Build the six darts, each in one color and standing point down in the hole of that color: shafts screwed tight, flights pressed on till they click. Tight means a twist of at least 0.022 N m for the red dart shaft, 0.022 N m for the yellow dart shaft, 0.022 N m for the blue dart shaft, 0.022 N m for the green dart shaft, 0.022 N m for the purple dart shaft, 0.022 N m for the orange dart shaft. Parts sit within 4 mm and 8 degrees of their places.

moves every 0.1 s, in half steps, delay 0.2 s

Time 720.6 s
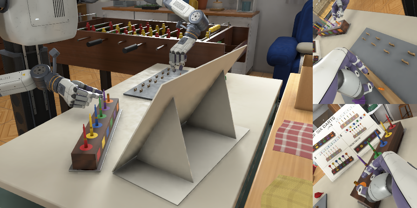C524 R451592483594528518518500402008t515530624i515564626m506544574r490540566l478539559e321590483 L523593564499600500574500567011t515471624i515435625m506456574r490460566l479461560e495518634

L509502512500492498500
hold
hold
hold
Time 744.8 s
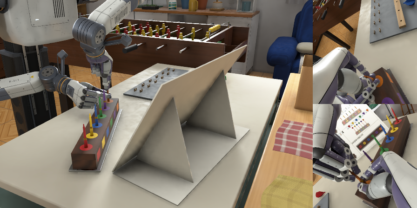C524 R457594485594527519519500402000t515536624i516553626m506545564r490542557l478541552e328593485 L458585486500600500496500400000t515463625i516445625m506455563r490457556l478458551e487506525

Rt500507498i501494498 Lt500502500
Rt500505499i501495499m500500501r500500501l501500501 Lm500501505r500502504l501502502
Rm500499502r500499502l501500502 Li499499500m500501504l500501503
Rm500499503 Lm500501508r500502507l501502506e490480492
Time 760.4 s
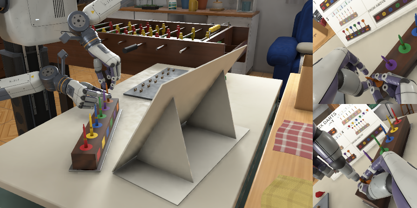C524 R458594485594528518519500402000t515536624i516553626m506545567r491541560l479541554e328593485 L459585485500600500404500528004t515467624i515439625m506456574r490460566l478461559e495498537

L498502498500454500500
L500500498500486500500
Rt500507499i501493498r499501499
Rt500505499i501494498
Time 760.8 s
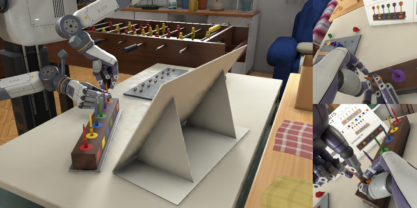C524 R458594485594528518519501402000t515536624i516553626m506545567r491541560l479541554e328593485 L458585485500600500403500477004t515467624i515439625m506456574r490460566l478461559e490506529

hold
R502500500 L502502502
Rr500500501
L500500502
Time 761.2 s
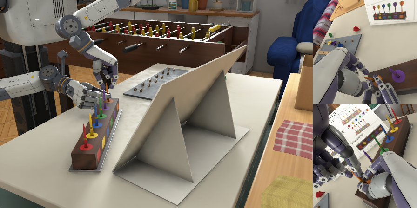C524 R458594485594528518519500402000t515536624i516553626m506545567r490542559l479541554e328593485 L458585485500600500403500477004t515467624i515439625m506456574r490460566l478461559e490506529

Rt501506498
Rt501507498i501493498m500500499r500500499
Rl500500499
Rt500507498m500500498
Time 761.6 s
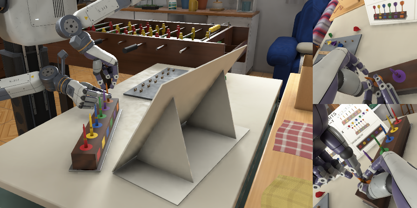C524 R458594485594528518519500402000t515537624i516553626m506545567r490542559l479541554e328593485 L458585485500600500403500477004t515467624i515439625m506456574r490460566l478461559e490506529

Rt500505498i501495498m500500499 L498500498
Rm500499500 L496500499
Rm500500501r500500501l500500501
hold
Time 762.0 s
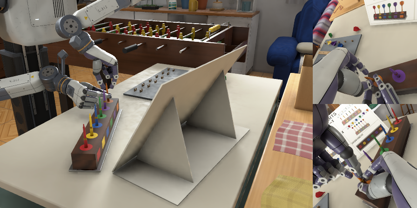C524 R458594485594528518519500402000t515537624i516553626m507545565r490541558l478541553e328593485 L458585485500600500403500477004t515467624i515439625m506456574r490460566l478461559e490506529

hold
Lt500495500i500505500
hold
Lt500495500i500505500
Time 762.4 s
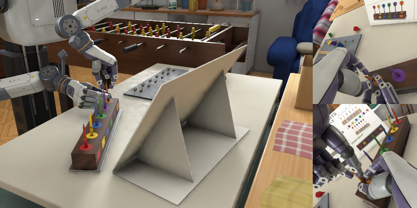C524 R458594485594528518519500402000t515537624i516553626m507544566r490541559l478541554e328593485 L458585485500600500403500477004t515467624i515439625m506456574r490460566l478461559e490506528

Li501505500
Lt501500500i501505500
Lt501498500
Lt501494498i501505498m500500499r500500499
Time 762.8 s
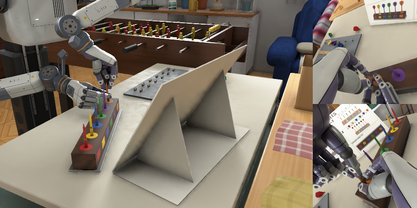C524 R458594485594528518519500402000t515537624i516553626m507544566r490541559l478541554e328593485 L458585485500600500403500477000t515463625i516445626m506456574r490460566l478461559e490506528

Lt501488496i501508496m500500497r500500497l501500497
Lt501488496i501509496
Lt501488496i501510496m500500497r500500497
L502500500500524500500m500500497r500500497l501499498
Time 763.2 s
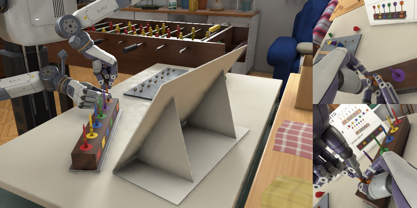C524 R458594485594528518519500402000t515537624i516554626m507544566r490541559l478541554e328593485 L458585485500600500403500477000t515462624i516446625m506456572r490460564l479461558e490506528

L502500500500568500500m500500497l501499498
L504500499500602500500m500500497r500500497l500500498
Rt501506499i501493498 L502500500500614500500m500500497r500500497l500500498e544478566
Rt501505499i501494498 L502500500500616500500
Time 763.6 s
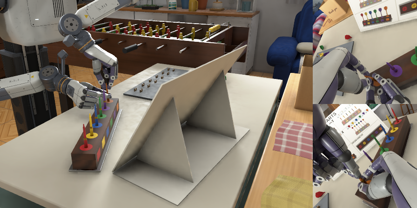C524 R458594485594528518519501402000t515537624i516554626m507544566r490541559l478541554e328593485 L458585485500600500400500507000t515462624i516446625m506456569r490460561l479460555e492504531

L502500500500618500500m500500497r500499497l500499498
L502500500500618500500e543466597
Rm500500501 L500500500500616500500e531460590
L500500498498612502500m500499498r499499499l500499499e515452571
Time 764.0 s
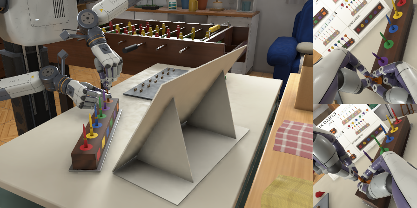C524 R458594485594528518519500402000t515537624i516554626m507544566r490541559l478541554e328593485 L458585485501600501438500578000t515461624i516446625m506456566r491459558l479460553e501499546

L500500498498600502500
L500500498498590502500e476424503
L502500498500562502500m500500499r500499499
L502498498500536502500
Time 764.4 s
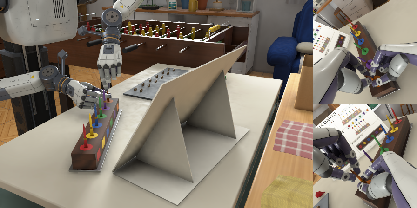C524 R458594485594528518519500402000t515537624i517553626m507544567r490541559l478541554e328593485 L458585485501600500509500600000t515461624i516446625m506455563r490458557l478458551e504489559

L500500500500518502500
L502500500500514500500t501491497i501509497r500499499
L500500500500514500500t501493498i501507498r500499500
Rt500506498i501494498 L500500498500514500500m500500501
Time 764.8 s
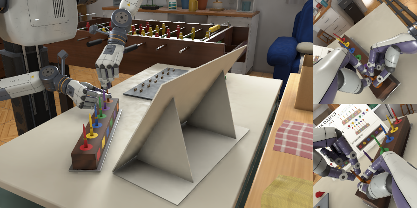C524 R458594485594528518519500402000t515537624i517553626m507544567r490541559l478541554e328593485 L458585485500600500535500594000t515461624i516446625m506455563r490458556l478458551e499479556

Rt500505499i501495499 L500500500500514500500r500500501
L500500500500514500500l500500501
L500500500500514500500t501495499i501505498m500501502r500501501l500501501
Rt500505498 L500500500500516500500m500501502r500501502l501501502
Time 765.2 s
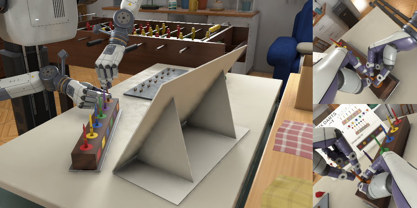C524 R458594485594528518519500402000t515537624i517554626m507544567r490541559l478541554e328593485 L458585485501600500543500590000t515461624i516445626m506455563r490457556l478458551e496475553

L500500498498516502500m500501503r500501502l501501502
L500498498498514502500t500495498r500501502e500502498
L500500500500514500500e507508503
L500500502502514500500
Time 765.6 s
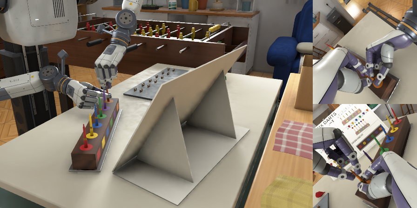C524 R458594485594528518519500402000t515537624i517554626m507544567r490541559l478541554e328593485 L458585484500600499554501584000t515462625i516446625m506456566r490458559l479459553e493473550

Rt501506498i501493497 L502502500502516500500e502504498
Ri500494498 L500500498500536500500
Ri500495498 L498500498500576500500e512532489
Rt500505499 L498500498500606500500e523560485
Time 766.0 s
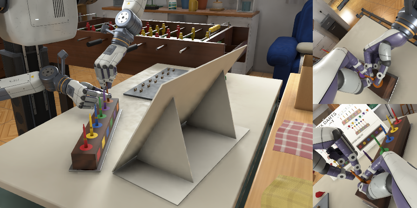C524 R458594485594528518519500402000t515537624i517553626m507544567r490541559l478541554e328593485 L458585485500600500563500578000t515462624i516445626m506456567r490459559l479460554e493474550

L500500500502616500500t501493498i501506498e529584482
L500500500502614500500t501492498e521594471
Rt500507498i501494498m500500499 L500502500500616500500t500491498i501508498m500500499r499499499l500500499e510602461
Rt500506498 L500502500500616500500t500491497i501509497m500499498r499499498l500499498e496598452
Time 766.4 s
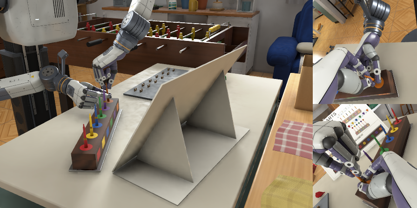C524 R458594485594528518519500402000t515537624i516553626m507544567r490541559l478541554e328593485 L457585485500600500599500516000t515462624i516446625m506456567r490459559l479460554e497484547

Ri501495498 L500500500502616500500t500490497i502511496m500500497e475572438
L500500500502616500500i502512496m500500497r500499498
Ri501495499m500500501 L498500500502616500500m500500498r500499498l500499499
L498500500502616500500t502490497i502511496
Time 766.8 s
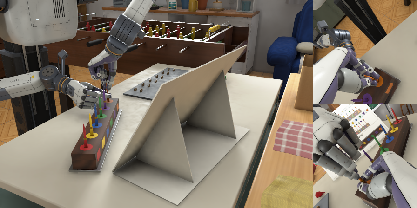C524 R458594485594528518519500402000t515537624i516553626m507544566r490541559l478541554e328593485 L458585485500600500578499438000t514461624i516445626m506456565r490458558l478459552e497503538

L498500502502616500500e465514458
L500500500502592500500e483534477
L500502500500544500500
hold
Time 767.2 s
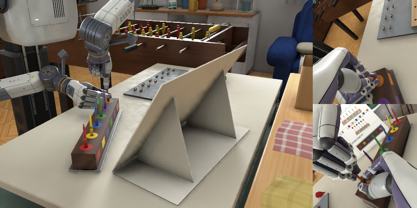C524 R458594485594528518519500402000t515537624i517554626m507544567r490541559l478541554e328593485 L457585485500600500507500400000t515461625i517446626m506455563r490457556l478458551e488505526

L500500500
hold
L500500500500500500500t501495498i501505498
Lt500499500i500501500
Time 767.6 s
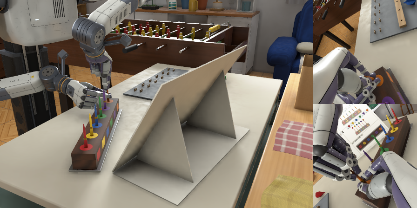C524 R458594485594528518519500402000t515537624i517554626m507544567r490541559l478541554e328593485 L457585485500600500497500400000t515461625i517446626m506455563r490457556l478458551e488508526

Lt500502500i500498500
Lt500504500i499496500
Lt500506499i499494499m500500502r500501502l500501501
Lm500501505r500500504l501503503
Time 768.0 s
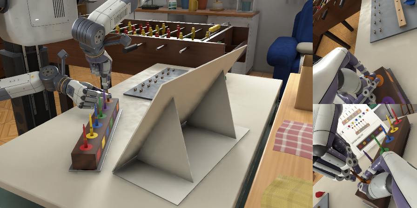C524 R458594485594528518519500402000t515537624i517554626m507544567r490541559l478541554e328593485 L457585485500600500497500400000t515463625i517444626m506455563r490457556l478458551e488508525

Lt500502500i499497500m500501504r500501504l500501503
Lm500501507r500503504l501502505
Lr500502504e495486497
Lm500500505r500502504l501501504e483462487
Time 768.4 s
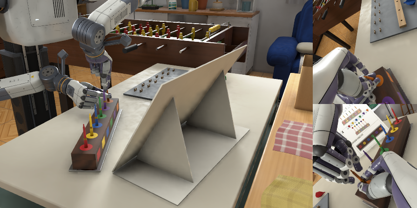C524 R458594485594528518519500402000t515537624i517554626m507544567r490541559l478541554e328593485 L457585485500600500497500400005t515468624i516439625m506456568r490458560l478460554e488508526

Lr500500502e474444483
Lm500500502r500500502e467440480
Lr500500502l500500501e461440479
L502500498500486500500l500500501e475462489
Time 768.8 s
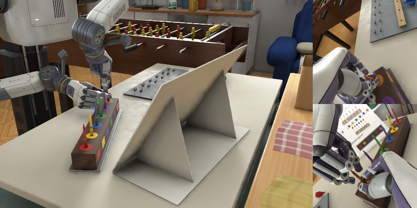C524 R458594485594528518519500402000t515537624i517554626m507544567r490541559l478541554e328593485 L457585485500600500497500400005t515467624i515439626m507457573r490460564l479461558e485501524

L500500498500446500500e527518521
L502500500500406500500
L504502501500386500500
L502500500498382500500
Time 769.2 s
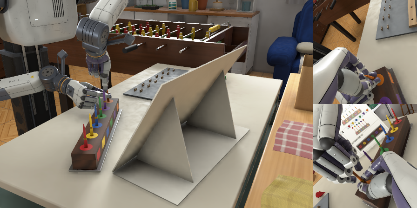C524 R458594485594527518519500402000t515537624i517554626m507544567r490541559l478541554e328593485 L457585485501600500521500402005t515467624i515439626m507457574r490460566l478461559e482495522

Ri501493498 L500500498498384500500
Ri501494498m500500499 L502500500498384500500
L502500500498382502500
L502498500498384502500
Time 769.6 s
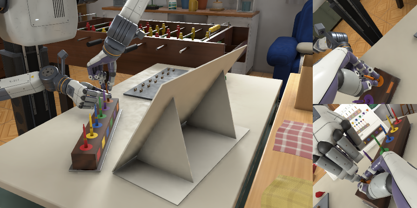C524 R458594485594528518519500402000t515537624i517553626m507544567r490541559l478541554e328593485 L457585484501600500586499449005t515467624i515439626m507457574r490460566l478461559e494499535

Rt501507498 L502498500498384500500e526454574
Rt501508498i500495498r500501500l501500499 L500498500498382500500
Rm500500499r500501499 L500498502498382500500
Rt501507498i500497499 L500498502498396500500
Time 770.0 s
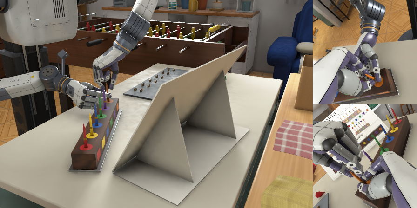C524 R458594485594528518519500402000t515536624i517552626m507544566r490541559l478541554e328593485 L458585484501600501595499530005t515467624i515439626m507457574r490460566l478461559e502493550

L500498500498432500500
Rt501508498i501496499 L500500500498464500500
Ri501497499 L500500500498482500500
Rt501507498m500500501r500500501 L500500502500486500500
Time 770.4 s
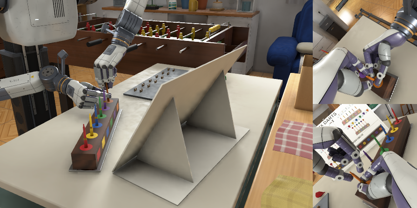C524 R458594485594528518519500402000t515535625i517552626m507544565r490542558l479541553e328593485 L458585484500600500560500580005t515467624i515439626m507457574r490460566l478461559e497478553

Rt500508498l500500501 L500500502500484500500
Rt501507498 L500500500500484500500
Ri500497499 L500500498500484500500
L500500498498484500500e493492493
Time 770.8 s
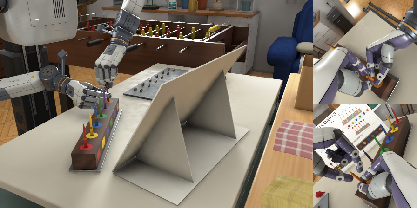C524 R458594485594528518519500402000t515535625i517552626m507544566r490542559l479541553e328593485 L458585485500600500550500586005t515467624i515439626m507457574r490460566l478461559e495474552

Rt501508498 L500500500500484500500e500498502
Rt500507498 L502500502502484498500
L502500502502484500500
Rt501508497i501496498 L500500502500484500500
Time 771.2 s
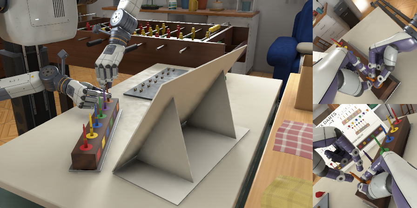C524 R458594485594528518519500402000t515535625i517552626m507544566r490542559l478541554e328593485 L458585484500600500541500591005t515467624i515439626m507457574r490460566l478461559e493473551

Rt501507498i500497499 L500502502500484500500
L500502500500478500500e502504500
L500500498498446500500
L500500498498412500500e520536498
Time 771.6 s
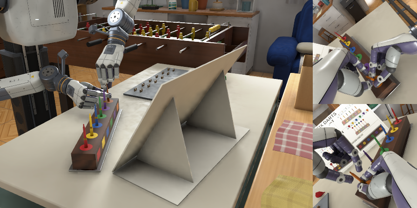C524 R458594485594528518519500402000t515535624i517552626m507544566r490542559l478541554e328593485 L458585485500600500529500596005t515467624i515439626m507457574r490460566l478461559e493472550

L500500502500392500500e519552482
L501502504502386500500t501499500e522580469
Rt501508498 L498500500500384500500e525614462
L498500502500382500500e510618449
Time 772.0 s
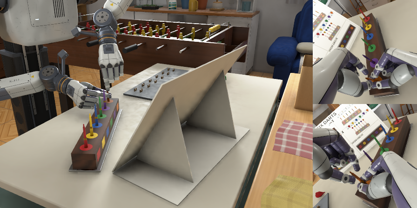C524 R458594485594528518519500402000t515535625i516552626m507544566r490542559l478541554e328593485 L458585485500600500468500595005t514468625i515439626m507457574r490460566l478461559e496478549

Rt501507498 L500502502500382500500
Rt501508498 L498500498500382498500e461558422
Rt501509497i501496498 L497500496502382498500
Rt500507498i500497499 L498500498500388498500
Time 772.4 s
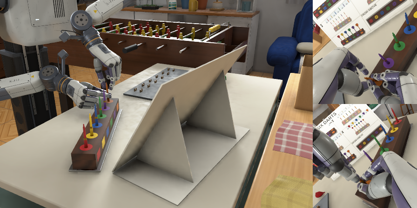C524 R458594485594528518519500402000t515535625i516552626m507544566r490542559l478541554e328593485 L458585485499600500409500540004t515467625i515439626m507457574r490460566l478461559e497499540

L498502500500424500500e475534466
L500500500500468500500
Rt501508498i501496499
Rt501509497l500500499
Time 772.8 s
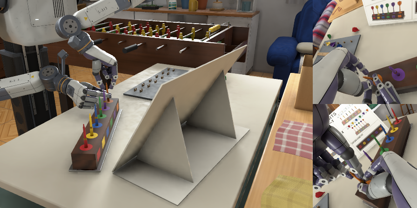C524 R458594485594528518519500402000t515535625i517552626m507544566r490542559l478541554e328593485 L458585485500600500403500477004t515467625i515439626m507457574r490460566l478461559e491508529

Rm500500499r499500499
hold
Rt500507498
Rt500506498i500496498m500500501r500500501 L502500498
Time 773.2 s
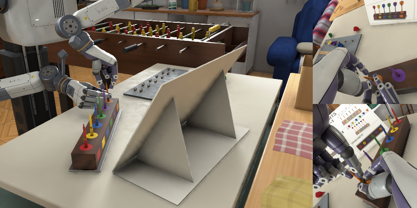C524 R458594485594528518519500402000t516536624i517552626m507545566r490542559l478541553e328593485 L458585485500600500403500477004t515467625i515439626m507457574r490460566l478461559e491508529

Rl501500501
hold
hold
R502500500t501509498 L500502502
